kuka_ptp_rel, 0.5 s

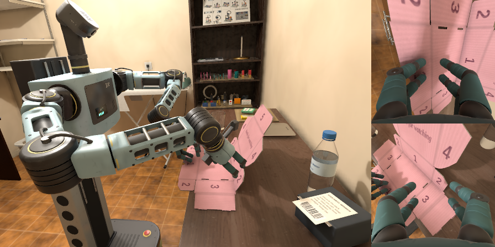R joints 75 52 -75 88 -80 60 -105, 589 -169 917, 29 55 -79, 73 -66 -19, 63, tips 19 -40 131, 19 39 131, -19 39 131, -19 -39 131. L joints 87 23 -108 119 -139 82 106, 457 24 835, 61 0 -80, 80 0 61, 25, tips 19 20 131, 19 -21 131, -19 -22 132, -19 20 131. Torso joints 632. Base. Camera 566 -741 1270, -16 92 -36, 99 15 -7

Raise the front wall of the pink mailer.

R: PTP_REL {A1 4.76, A2 -22.43, A3 -10.24, A4 -7.30, A5 -17.17, A6 11.30, A7 50.63}
R: GRIP(75.2)
R: SET_thumb({thumb_x 0.0, thumb_y -4.1, thumb_z 0.0})
R: SET_index({index_x 0.0, index_y 4.6, index_z 0.0})
R: SET_middle({middle_x 0.0, middle_y 4.7, middle_z 0.1})
R: SET_ring({ring_x 0.0, ring_y -3.3, ring_z 0.0})
L: PTP_REL {A1 0.48, A2 8.12, A3 -2.32, A4 9.89, A5 -1.72, A6 0.91, A7 1.27}
L: GRIP(43.9)
L: SET_thumb({thumb_x 0.0, thumb_y 7.1, thumb_z 0.1})
L: SET_index({index_x 0.0, index_y -7.3, index_z -0.1})
L: SET_middle({middle_x 0.0, middle_y -6.4, middle_z -0.3})
L: SET_ring({ring_x 0.0, ring_y 7.7, ring_z 0.1})
